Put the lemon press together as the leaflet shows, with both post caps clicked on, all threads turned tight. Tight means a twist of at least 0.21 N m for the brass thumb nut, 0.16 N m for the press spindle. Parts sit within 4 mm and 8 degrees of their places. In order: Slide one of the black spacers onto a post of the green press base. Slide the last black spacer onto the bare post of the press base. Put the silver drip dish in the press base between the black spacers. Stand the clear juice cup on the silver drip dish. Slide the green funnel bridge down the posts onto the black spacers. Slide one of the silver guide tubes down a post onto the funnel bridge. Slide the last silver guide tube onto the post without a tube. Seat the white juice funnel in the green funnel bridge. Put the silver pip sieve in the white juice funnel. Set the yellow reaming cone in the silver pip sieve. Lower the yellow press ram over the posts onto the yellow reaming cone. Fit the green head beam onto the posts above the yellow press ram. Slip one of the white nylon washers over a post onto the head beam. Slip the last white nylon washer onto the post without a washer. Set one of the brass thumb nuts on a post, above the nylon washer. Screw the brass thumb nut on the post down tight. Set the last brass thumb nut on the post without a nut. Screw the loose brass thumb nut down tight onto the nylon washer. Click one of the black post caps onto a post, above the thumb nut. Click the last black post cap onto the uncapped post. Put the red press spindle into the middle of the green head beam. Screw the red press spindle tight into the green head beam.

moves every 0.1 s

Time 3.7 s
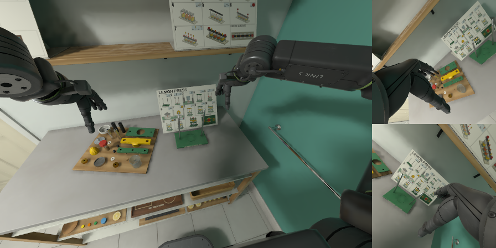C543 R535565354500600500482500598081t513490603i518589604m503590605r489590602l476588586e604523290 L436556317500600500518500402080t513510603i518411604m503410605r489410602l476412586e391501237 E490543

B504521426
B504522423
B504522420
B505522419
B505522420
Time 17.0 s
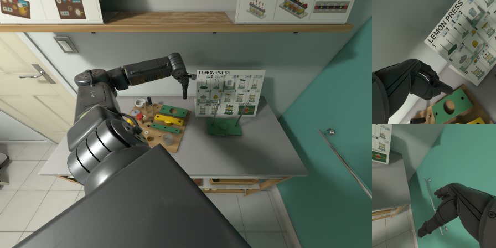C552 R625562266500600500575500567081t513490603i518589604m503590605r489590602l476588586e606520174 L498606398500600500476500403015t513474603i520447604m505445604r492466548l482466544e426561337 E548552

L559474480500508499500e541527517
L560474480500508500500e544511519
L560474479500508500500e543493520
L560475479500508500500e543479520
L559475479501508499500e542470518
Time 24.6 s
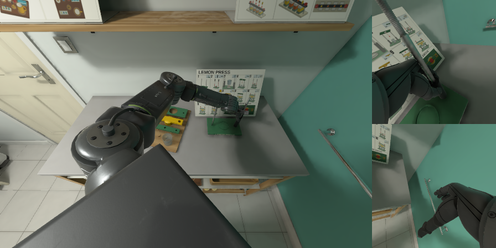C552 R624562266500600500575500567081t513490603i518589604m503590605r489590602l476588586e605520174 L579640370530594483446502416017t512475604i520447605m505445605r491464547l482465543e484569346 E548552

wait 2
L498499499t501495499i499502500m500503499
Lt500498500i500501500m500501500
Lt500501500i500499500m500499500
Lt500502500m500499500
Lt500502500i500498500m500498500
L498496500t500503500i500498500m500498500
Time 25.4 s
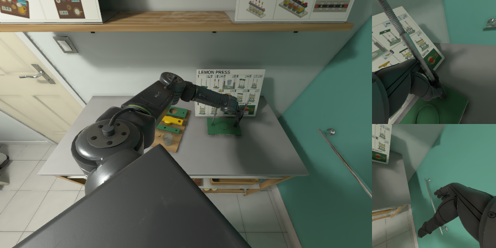C552 R624562266500600500575500567081t513490603i518589604m503590605r489590602l476588586e605520174 L579640370530594483446502416021t512477604i520444605m505442605r491464547l482465543e484569346 E548552

L494485502t500506500i500494500m500495500r500501501l500500501
L489470505500499501500l501502502
L482457510500497502500t501505500i500495500r500500504l500502504e483472509
L475449516501494504500r500501504l500501503e479467509
L468449522501492506500t501504500i500497500m500497500r500501506e474470507
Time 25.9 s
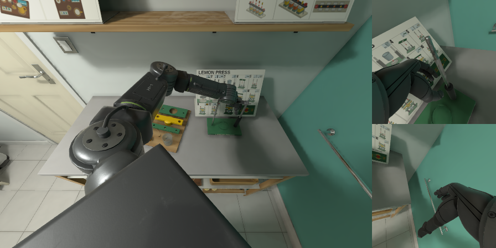C552 R624562266500600500575500567081t513490603i518589604m503590605r489590602l476588586e605520174 L572625375529595486451502413033t513483604i520438605m505438605r491466551l482467546e478561348 E548552

L462454527501491507500l501500501e472474505
L457461530501490508500r500500504l501500501e472478503
L453467533502488508500r500500502l500500501e474482502
L449473534502487509500l500500501e475485501
L447479534502487509500l500500501e474488499
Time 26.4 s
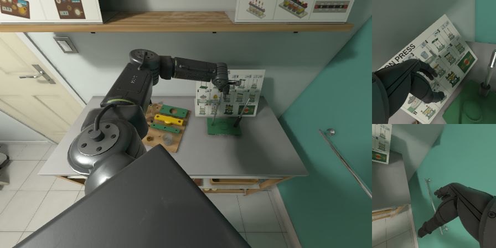C552 R624562266500600500575500567081t513490603i518589604m503590605r489590602l476588586e605520174 L552610389519598492466499406038t513486604i520436605m505435605r492466555l482467548e465551350 E548552

L444484533502487509500l500500501e474492498
L443488533502487509500l500500501e475494496
L441492531502488509500l500500501e477496497
L440495530502488509500l501500501e477497496
L439498527502489508500e476498495
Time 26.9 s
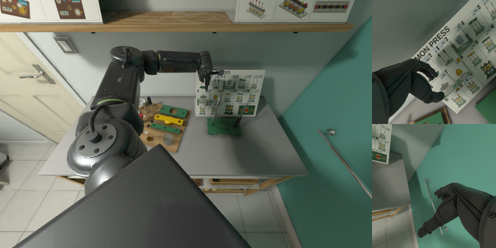C552 R624562266500600500575500567081t513490603i518589604m503590605r489590602l476588586e606520174 L529606402509600497483499402038t513486604i520436605m505435605r492466555l482467549e453549349 E548552

L438501525502490508500
L438504523502491506500l500500501
L437506521501493505500
L436508519
L436509517
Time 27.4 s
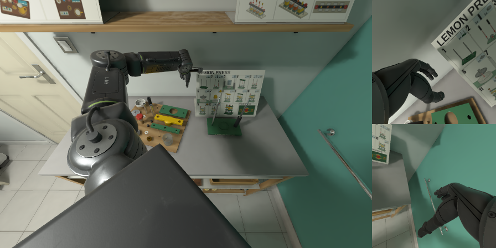C552 R624562266500600500575500567081t513490603i518589604m503590605r489590602l476588586e606520174 L499609414501600499495499400038t513486604i520436605m505435605r492466555l482467550e439550345 E548552

L436511514
L435513511
L435515509
L436516506
L436517504
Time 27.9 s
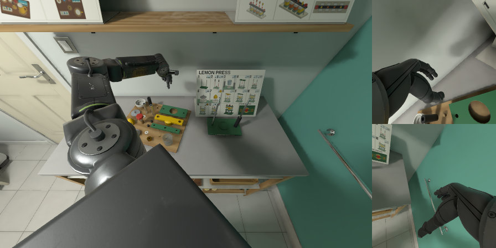C552 R624562266500600500575500567081t513490603i518589604m503590605r489590602l476588586e606520174 L470615419500600499495499400038t513486604i520436605m505435605r492466555l482467550e426552338 E548552

L436519502
L436521499
L438523496
L441525494
L447527493
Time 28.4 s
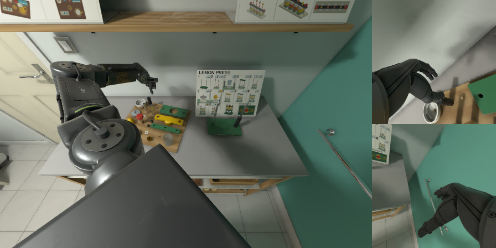C552 R625562266500600500575500567081t513490603i518589604m503590605r489590602l476588586e606520174 L446625419500600499495499400038t513486604i520436605m505435605r492466555l482467550e417552331 E548552

L462526493
L477523495501499501500
L490515497
hold
L500501498500500500500
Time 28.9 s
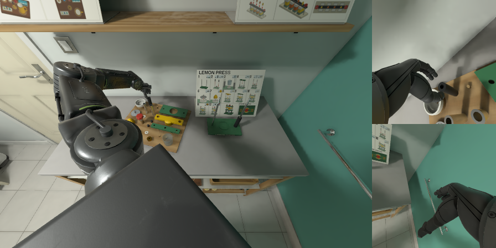C552 R625562266500600500575500567081t513490603i518589604m503590605r489590602l476588586e606520174 L435634417500600500496500400038t513486604i520436605m505435605r492466555l482467550e417552331 E548552

hold
hold
L501503498
L501508497
L501513498
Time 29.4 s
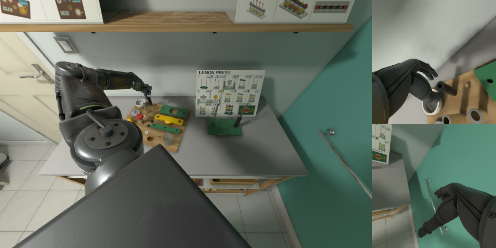C552 R625562266500600500575500567081t513490603i518589604m503590605r489590602l476588586e606520174 L435636417500600500496500400038t513486604i520436605m505435605r492466555l482467550e418553332 E548552

L500515498t500498500i500502500m500502500
L500514499t500492500i500508500m500508500
L500513498t500489500i500511500m500511500
L500509499t500489500i500511500m500511500
L500506499t500499500i500501500m500501500
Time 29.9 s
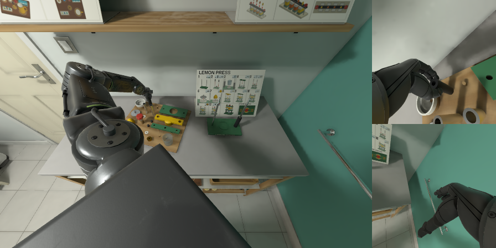C552 R625562266500600500575500567081t513490603i518589604m503590605r489590602l476588586e606520174 L435642417500600500496500400018t513477604i520447605m505445605r492466555l482467550e421554334 E548552

Lt500494499i499502499m500502499r500500499l500500499
Lt501487496i499504498m500505497r500500497l500500498
Lt501484495i499507498m500507497l501500498
Lm500507497l501500498
Li499508498m499509497r500500498l501499498
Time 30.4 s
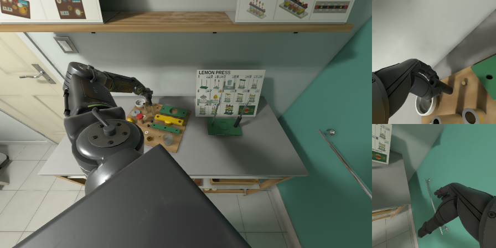C552 R625562266500600500575500567081t513490603i518589604m503590605r489590602l476588586e606520174 L435643417500600500496500400016t513474604i520447605m505445604r492466553l482467548e421555334 E548552

Lt501486496r500500498
Lr500500498l500500498
L501499498
Lt501485495r500500498l500500498
L501498498
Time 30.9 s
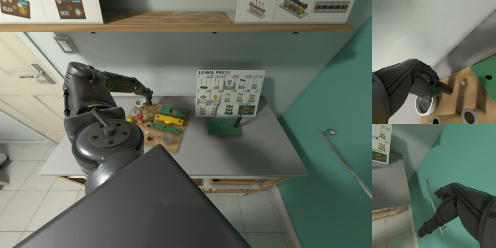C552 R625562266500600500575500567081t513490603i518589604m503590605r489590602l476588586e606520174 L436643417500600500496500400015t513475604i520448605m504446604r492466550l482467545e421555334 E548552

hold
Lr500499498l500499498
hold
hold
L499487499
L501475498
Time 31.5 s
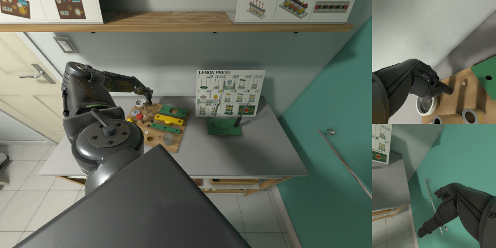C552 R625562266500600500575500567081t513490603i518589604m503590605r489590602l476588586e606520174 L436640417500600500496500400015t513475604i520447605m504446605r492465548l482465543e420554334 E548552

L512464494500502500500t500485495r500499499l500499500
L525458488500504500500
L538457482500506500500
L547458479500508500500
L552461478500509500500
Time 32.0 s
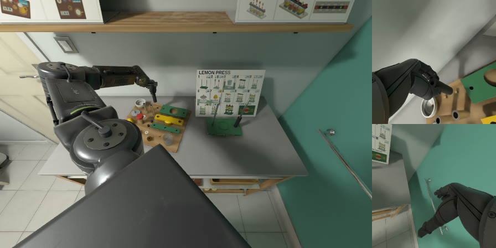C552 R625562266500600500575500567081t513490603i518589604m503590605r489590602l476588586e606520174 L450623411499600500488500401015t513475604i520448605m504446605r492465547l482465543e413550327 E548552

L554463477500509500500
L555465476500510499500
L555466475500511499500
L555467475499512499500
L556467475499512500500
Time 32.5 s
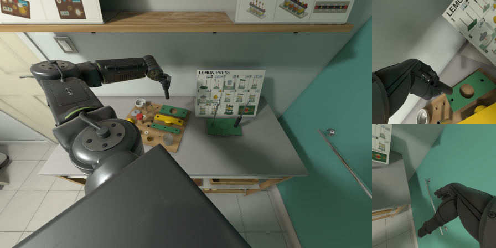C552 R625562266500600500575500567081t513490603i518589604m503590605r489590602l476588586e606520174 L471609402500600501475501403015t513475604i520448605m504446605r492465547l482465543e412549327 E548552

L557468475499512500500
L557469474500512500500
L557470474500512499500
L557470474500512499500
L557470475499511500500
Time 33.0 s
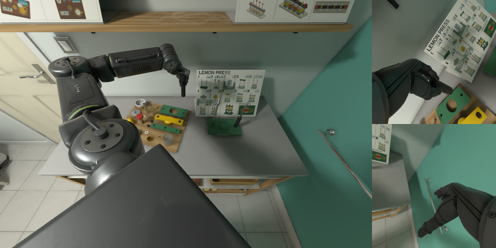C552 R625562266500600500575500567081t513490603i518589604m503590605r489590602l476588586e606520174 L499595390500600501456501410015t513475604i520448605m504446605r492465547l482465543e419549333 E548552

L556471475499511500500
Re500500500 L557471474500511500500e535495522
L557472474500510499500
L557472474500509500500
L557475474500509500500
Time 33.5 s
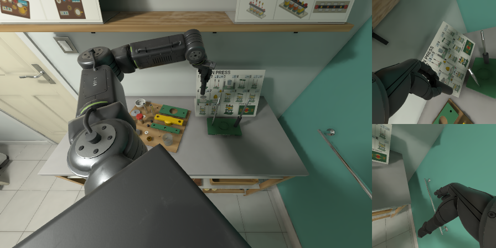C552 R624562266500600500575500567081t513490603i518589604m503590605r489590602l476588586e606520174 L524582379499600500443500418015t513475604i520448605m504446605r492465547l482465543e435547343 E548552

L555478475500508500500
L550483477500507499500
L537494483500505499500
L522505489
L509507494
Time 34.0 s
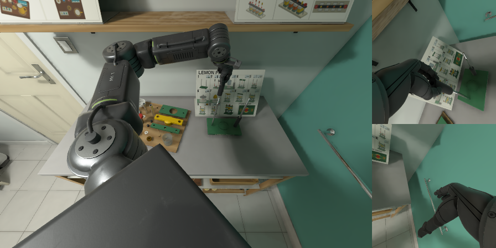C552 R624562266500600500575500567081t513490603i518589604m503590605r489590602l476588586e605520174 L541579372500600500436500423015t513475604i520448605m504446605r492465547l482465543e450546348 E548552

hold
L499501499
L499500499
hold
hold
L500500499
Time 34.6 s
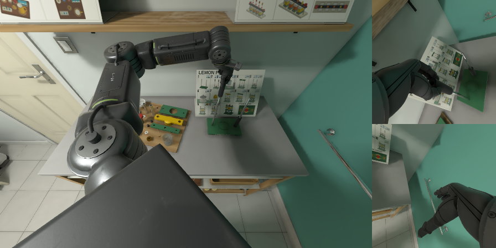C552 R624562266500600500575500567081t513490603i518589604m503590605r489590602l476588586e605520174 L542580372500600500436500423015t513475604i520448605m504446605r492465547l482465543e451546348 E548552

L500501499
L500503499
L499505499
L499506499
L499506499
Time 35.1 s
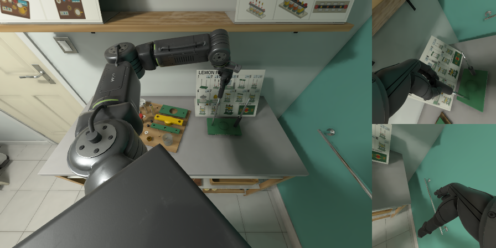C552 R624562266500600500575500567081t513490603i518589604m503590605r489590602l476588586e605520174 L542582372500600500436500423015t513475604i520448605m504446605r492465547l482465543e451547348 E548552

L500505499
L499505499
L499506499
L499506499
L499506499
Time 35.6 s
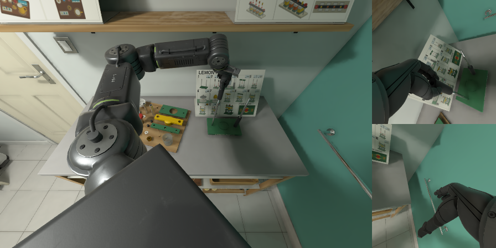C552 R624562266500600500575500567081t513490603i518589604m503590605r489590602l476588586e605520174 L542585372500600500436500423015t513475604i520448605m504446605r492465547l482465543e451548348 E548552

L499506498
L499506498
L499506499
L499506499501500499500
L499506499
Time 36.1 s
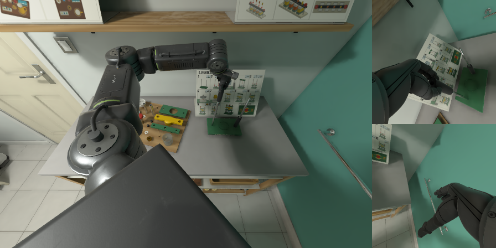C552 R624562266500600500575500567081t513490603i518589604m503590605r489590602l476588586e605520174 L542588372501600501436501423015t513475604i520448605m504446605r492465547l482465543e451549348 E548552

L499506499
L499506499
L499506499
L499506499
L499506499
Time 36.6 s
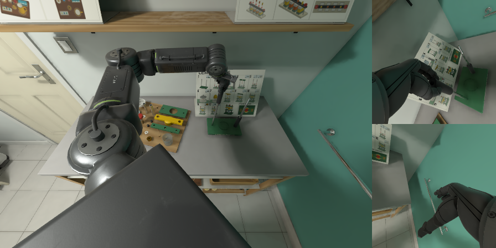C552 R624562266500600500575500567081t513490603i518589604m503590605r489590602l476588586e605520174 L542591372501600501436501423015t513475604i520448605m504446605r492465547l482465543e450550348 E548552

L499506499t499486495m501508497r499499500
L500506499
L500506499e502499501
hold
Lt502485495m499508497
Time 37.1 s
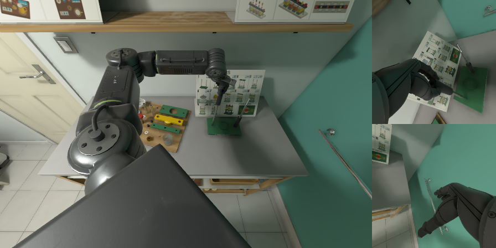C552 R624562266500600500575500567081t513490603i518589604m503590605r489590602l476588586e605520174 L542594372501600501436501423015t511475604i520448605m506446605r491464547l482464543e450550348 E548552

hold
hold
hold
L498508499496500495500t502487496m500507497
L497517500491500490500t502489497i499505498m500506498
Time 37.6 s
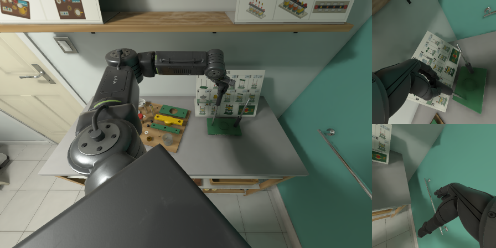C552 R624562266500600500575500567081t513490603i518589604m503590605r489590602l476588586e605520174 L542594372502600500436501423015t511475604i520448605m505446605r491464547l481464543e450550348 E548552

L496526500488500486500t502490497
L496530501488500484500t502491498i499504499m500505499
L497535501488500484500t501492498m500504499
L497539501488500485500i499503499
L498542500491500490500t501492498
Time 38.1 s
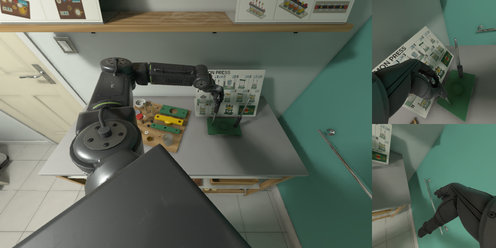C552 R624562266500600500575500567081t513490603i518589604m503590605r489590602l476588586e606520174 L542608372524595481436501423016t512476604i519448605m505446605r491464547l481464543e443556346 E548552

L499543499496500494500
L500543498t501493498
L499543498i500503499e509513501
L499544498500500500500m500503499e513513502
L499542498
